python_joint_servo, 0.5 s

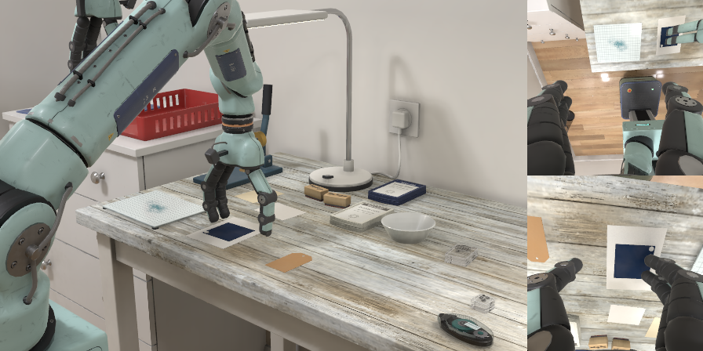R joints -16 55 8 78 -48 69 -72, 653 -2 43, 0 1 -100, -4 100 1, 104, tips 0 -67 177, 15 59 178, -15 59 178. L joints -19 15 -15 88 -45 96 69, 551 279 312, 0 0 -100, 0 -100 0, 152, tips 0 92 177, 15 -91 178, -15 -91 178. Torso joints 402. Camera -270 -1012 538, 67 68 -29, 71 -71 -3
right.servo_j([-0.284, 0.957, 0.146, 1.358, -0.843, 1.210, -1.257])
right.gripper.move(0.104)
right.move_thumb(0.000, -0.067, 0.177)
right.move_index(0.015, 0.059, 0.178)
right.move_middle(-0.015, 0.059, 0.178)
left.servo_j([-0.333, 0.269, -0.254, 1.527, -0.789, 1.667, 1.210])
left.gripper.move(0.152)
left.move_thumb(0.000, 0.092, 0.177)
left.move_index(0.015, -0.091, 0.178)
left.move_middle(-0.015, -0.091, 0.178)
torso.move(0.402)

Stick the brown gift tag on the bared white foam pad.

right.servo_j([-0.212, 0.875, 0.139, 1.471, -0.836, 1.149, -1.274])
right.gripper.move(0.069)
right.move_thumb(0.000, -0.051, 0.177)
right.move_index(0.015, 0.039, 0.167)
right.move_middle(-0.015, 0.039, 0.167)
